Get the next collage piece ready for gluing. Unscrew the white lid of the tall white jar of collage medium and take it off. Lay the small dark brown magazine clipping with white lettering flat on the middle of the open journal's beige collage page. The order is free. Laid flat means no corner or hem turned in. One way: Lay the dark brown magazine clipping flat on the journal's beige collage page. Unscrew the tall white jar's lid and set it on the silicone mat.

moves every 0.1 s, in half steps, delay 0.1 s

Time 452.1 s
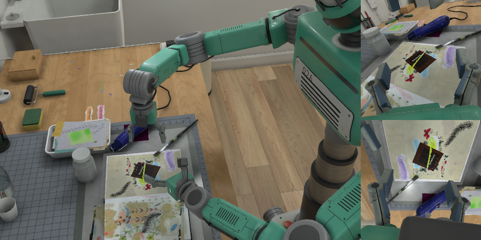C540 R463732504500600500401500511088e501695578 L474749487446521582583500555105e563711389

hold
L502496499
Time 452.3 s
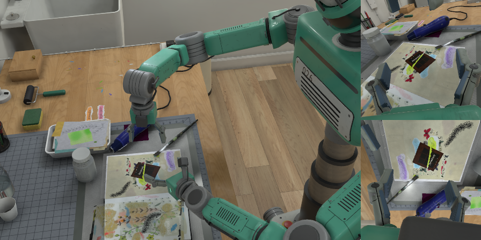C540 R463732504500600500401500511088e501695578 L474749487446521582583500555105e563711388

hold
hold
B506498500
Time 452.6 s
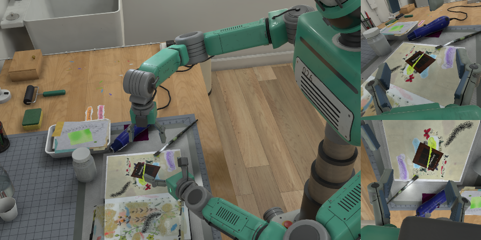C540 R463732504500600500401500511088e501695578 L474749487446521582583500555105e563711388

B517494500
B531489500
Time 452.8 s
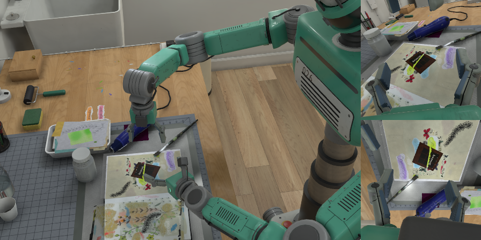C540 R462732504500600500401500511088e501695578 L473748487446520582583500555105e563711388

B544485501
B554482501
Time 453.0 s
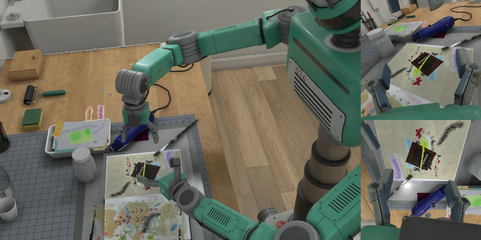C540 R455732504500600500401500511088e495695578 L466748487446520581583500555105e557711389

B559480501
R502498504500500500500 B561479501
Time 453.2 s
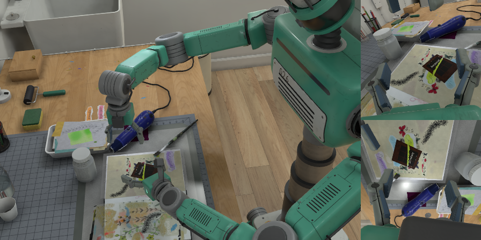C540 R439732504500600500401500511088e477695579 L450749487446521581583500556105e539711389

B560479501
B556481501
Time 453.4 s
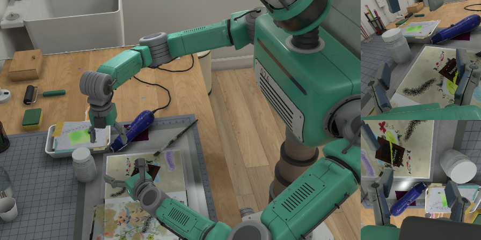C540 R425732505500600500401500511088e464695579 L437749488446521581583500556105e526711390

B549484500
B538488500
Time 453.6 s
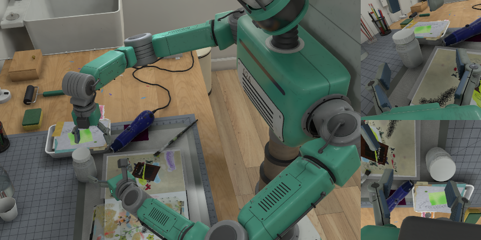C540 R414733505500600500401500511088e453695579 L425749489446521581583500556105e515711390

B524492500
B510497500
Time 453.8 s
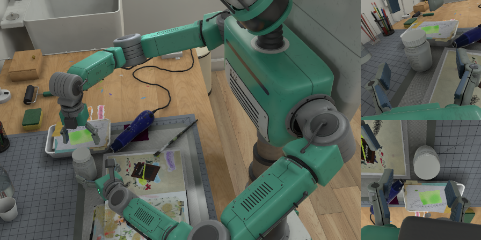C540 R408733505501600500401501511088e449695579 L420749489446521581583500556105e511711390

hold
hold
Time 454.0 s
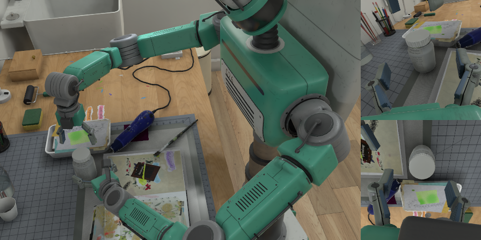C540 R407732505500600500401500511088e446695579 L419749489446521581583500556105e509711390

hold
hold
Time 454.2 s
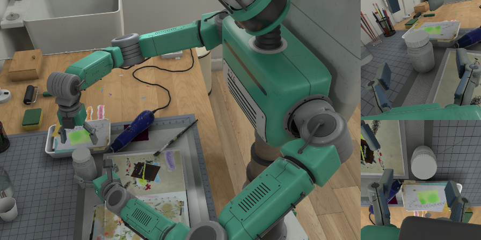C540 R408732505500600500401500511088e446695579 L420749488445520581583500556105e509711389

hold
hold
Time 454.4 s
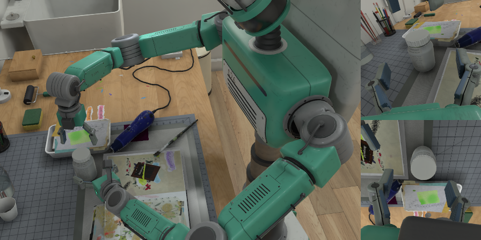C540 R408732505500600500401500511088e446695579 L419749488446521581583500556105e509711390

hold
hold
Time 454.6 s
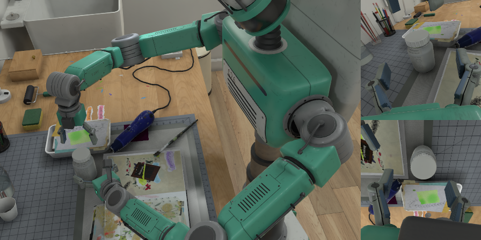C540 R408732505500600500401500511088e446695579 L419749488446521581583500556105e509711390

hold
R502506499 L495506509
R500516500 L487518519
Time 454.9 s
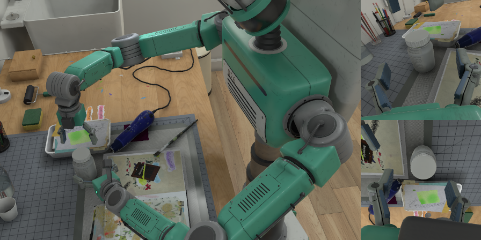C540 R408732505500600500401500511088e446695579 L419749488446521581583500556105e509711390

R496530502 L474532534
R494538501 L467540542
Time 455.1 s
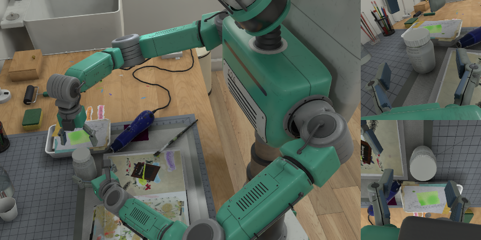C540 R407736505500600500401500511088e446696579 L416752492446521581583500556105e507714395

R496540502 L467536547
R500536500 L468526546
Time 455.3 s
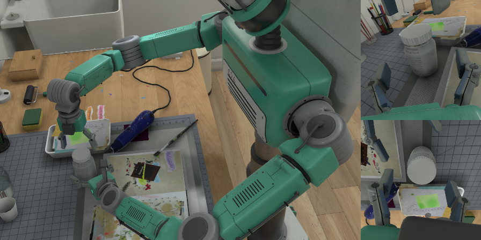C540 R407739505500600500401500511088e447697579 L413756495446521582583500555105e505715399

R502530499 L471516542
R502528499 L477510540
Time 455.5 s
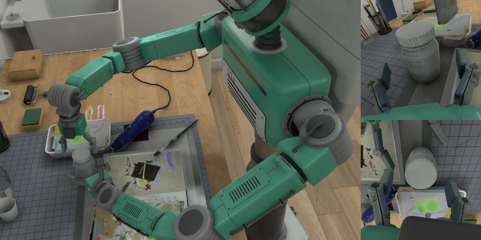C540 R406744505500600500401500511088e447699579 L409759501446520582583500555105e502717409

R502520499 L481504531
R504512498 L488502521
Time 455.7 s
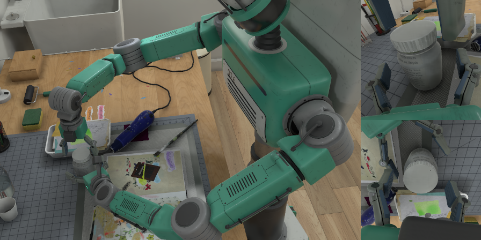C540 R406746505500600500401500511088e447700579 L407760504446521582583500555105e501718412

R504502498 L495500509
L501496502
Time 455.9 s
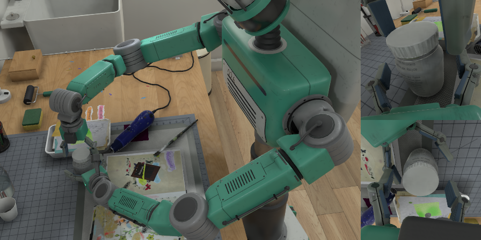C540 R406748505500600500401500511088e448701579 L406761506446521581583500555105e500718416

hold
R502496499500500500460 L504496498500500500460
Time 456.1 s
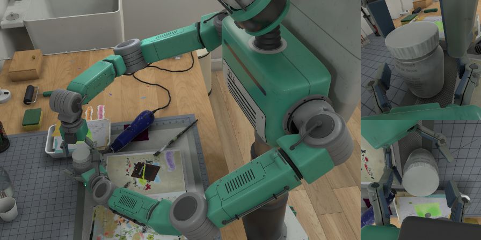C540 R406748505500600500401500511088e448701579 L406760506446521581583500556105e500718416

R502496499500500500460 L504496498500500500460
R504496498500500500460 L502496499500500500460
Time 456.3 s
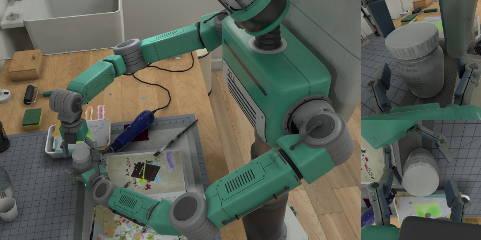C540 R406748505500600500401500511086e448701579 L406761506446521581583500556105e500718416

R504496498500500500460
R504496498500500500460
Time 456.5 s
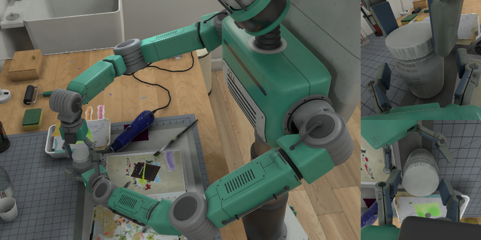C540 R406747505500600500401500511058e448701579 L406760506446521581583500556104e500718416

R502498499500500500490 L504496498500500500460
R502498499500500500490 L504496498500500500460
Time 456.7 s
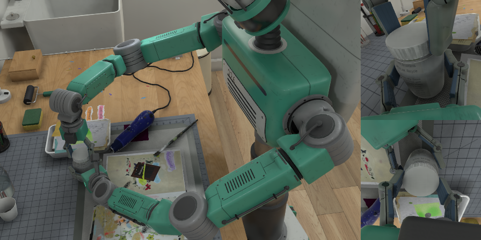C540 R406747505500600500401500511057e448701579 L406760506446521581583500556067e500718416

R502498499500502500490 L504496498500500500490
L504496498500500500490
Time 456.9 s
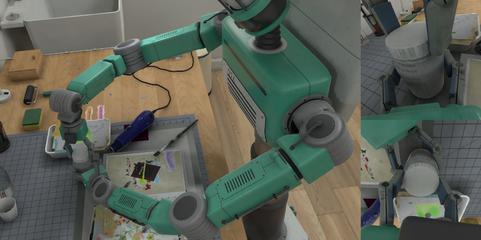C540 R406747505500600500401500511057e448701579 L406760506446521581583500555068e500717416

L504496498500500500490
hold
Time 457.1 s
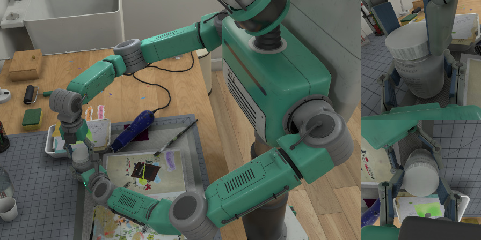C540 R406747505500600500401500511057e448701579 L406760506446521582583500555067e500717416

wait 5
R502498499501484502500
R502498499501464502500
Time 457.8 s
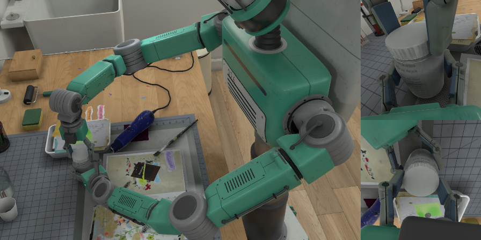C540 R406747505500600500401500511057e448701579 L406760506446521582583500555067e500717416

R504498500500438500500
R504498500500420500500e499496498
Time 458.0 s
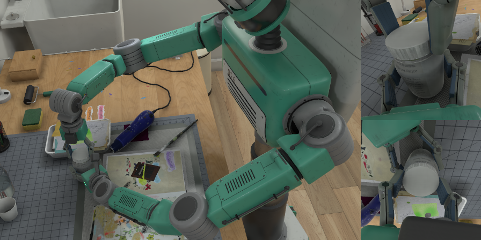C540 R406747505500600500400500501057e448700579 L406760506445521581582500557067e500718416

R504498500500404500500
R504498498500392500500
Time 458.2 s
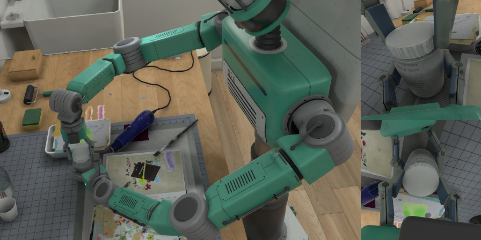C540 R406747505500600500403500476057e447699579 L406760506445521581582500557066e500718416

R504498498500388500500
R504498498500388500500e498494496
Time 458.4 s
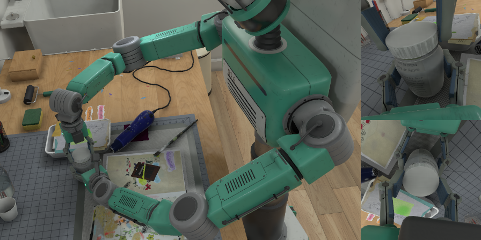C540 R406747505500600500425500434057e447697580 L406760506446521581583500556066e500717416

R504498498500390500500
R504498500500390500500
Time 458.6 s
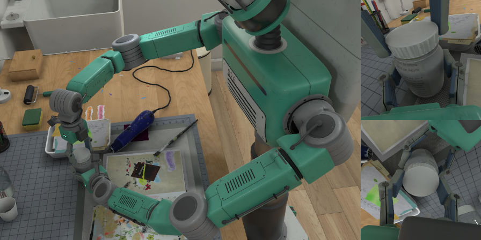C540 R406747505500600500447500415057e447697580 L406760506446521581583500556066e500717416

R504498500500390500500
R504498500500388500500
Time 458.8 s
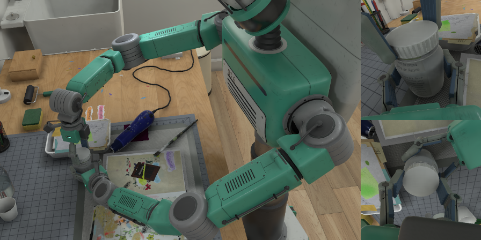C540 R406747505500600500482500402057e446696580 L406760506446521581583500555066e500717416

R504500498500388500500e497492495
R504500498500388500500
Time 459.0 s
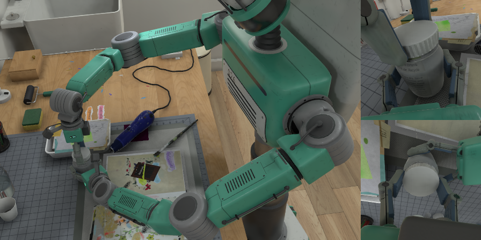C540 R406747505500600500531500405057e446694581 L406760506446521581583500555066e500717416

R504500498502390499500
R504500500502390499500e499498494
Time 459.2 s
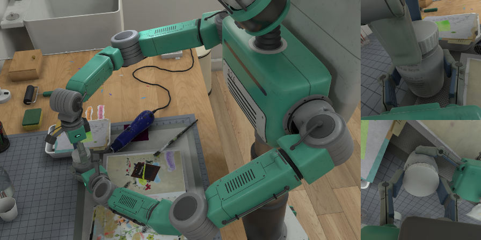C540 R406747505500600500557500418057e446693581 L406760506446521581583500556066e500717416

R504500500500390500500
R503500501500388500500
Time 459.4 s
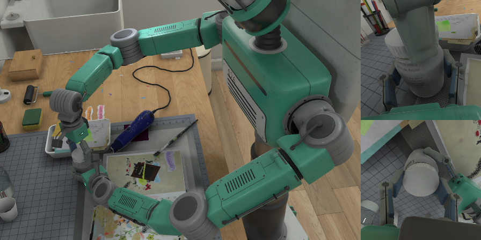C540 R406747505500600500583500445057e446692581 L406760506446521581583500556066e500717416

R503500501502388499500
R502500499502390499500e500500491
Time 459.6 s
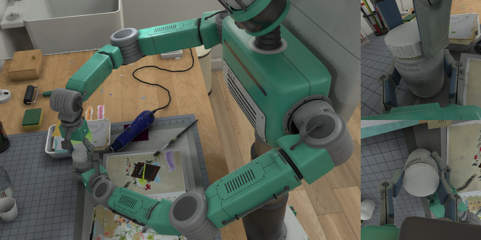C540 R406747505500600500598500481057e446691581 L406760506446521581583500556066e500717416

R503502501502390499500
R503502501500390500500
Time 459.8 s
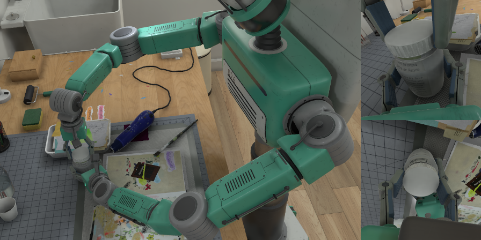C540 R406747505500600500598500520057e445690581 L406760506446521581583500556066e500717416

R503502501500388500500
R503502501502390499500
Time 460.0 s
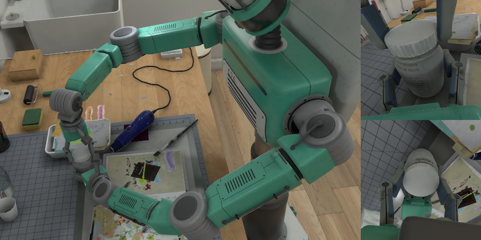C540 R406747505500600500578500563057e445689581 L406760506446521581583500556066e500717416

R502502499502390499500e500502491
R502502499500388500500
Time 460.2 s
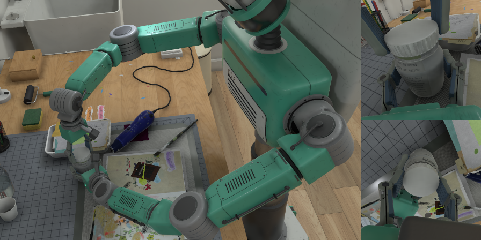C540 R406747505500600500556500583057e445688581 L406760506446521581583500556066e500717416

R502502499500388500500
R502502499501390502500
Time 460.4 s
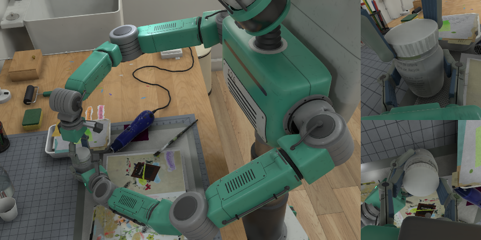C540 R406747505500600500521500598057e445689581 L406760506446521581583500556066e500717416

R502504499501390502500
R503502501500396500500e499502494
